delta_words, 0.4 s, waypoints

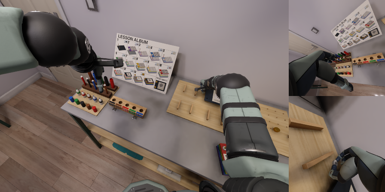R 391 651 586, 14 99 4, 8 -5 100, 6, tips 14 25 90, 15 51 91, 5 37 55, -8 32 49. L -148 305 323, 0 100 0, 21 0 -98, 81, tips 13 10 103, 18 -89 104, 3 -89 105, -11 -90 102. Base. Camera 1457, 0 77 63, 100 0 0

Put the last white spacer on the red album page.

R up 32 tipaway 0 close 6t500501499i500496499m500500500r500501501 L right 0 tipaway 0 B500500500
